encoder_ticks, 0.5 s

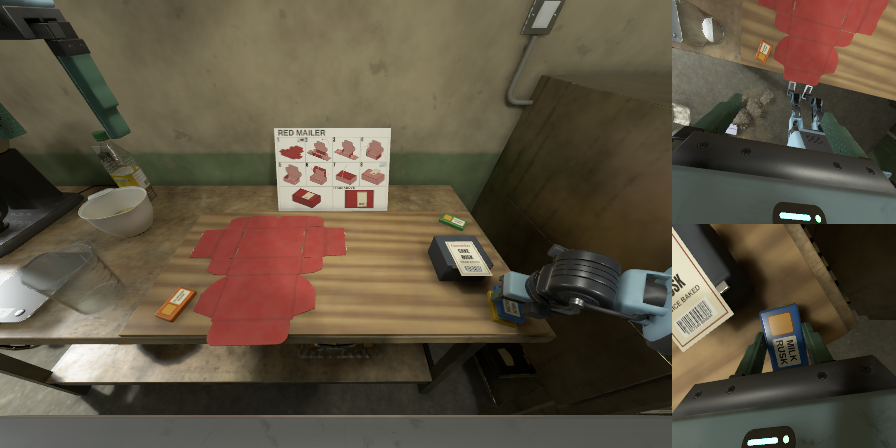R joints 97 81 -105 126 -125 68 -104, 395 -409 940, 34 -14 -93, -37 -93 0, 49. L joints -1 142 36 95 141 -95 31, 380 302 1344, 0 0 -100, 0 -100 0, 110. Torso joints 497. Base. Head 0 42. Camera 125 0 1428, 74 0 -67, 0 -100 0
3151,2967,857,3483,625,2819,864,49,2039,3664,2456,3127,3657,963,2401,110,497,0,0,2048,2048,2526

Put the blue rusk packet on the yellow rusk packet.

3167,2954,804,3470,597,2789,884,64,2041,3664,2456,3127,3657,962,2401,110,496,0,0,2048,2048,2526
